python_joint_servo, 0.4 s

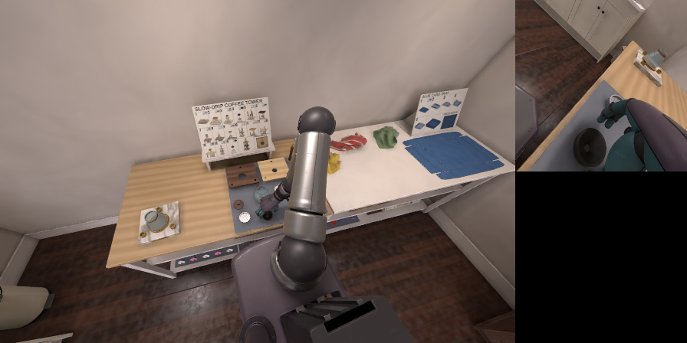R joints 29 64 2 112 -126 -37 7, 347 -43 52, 0 0 -100, -3 100 0, 70, tips 15 4 124, 24 89 125, 6 89 125, -10 40 66, -21 39 60. Torso joints 822. Base. Camera 13 129 920, 57 -19 -80, -32 -95 0
arm.servo_j([0.514, 1.123, 0.041, 1.948, -2.193, -0.651, 0.122])
arm.gripper.move(0.070)
arm.move_thumb(0.015, 0.004, 0.124)
arm.move_index(0.024, 0.089, 0.125)
arm.move_middle(0.006, 0.089, 0.125)
arm.move_ring(-0.010, 0.040, 0.066)
arm.move_little(-0.021, 0.039, 0.060)
torso.move(0.822)
base.move(0.000, 0.000, 0.000)

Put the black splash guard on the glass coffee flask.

arm.servo_j([0.512, 1.126, 0.045, 1.948, -2.191, -0.645, 0.124])
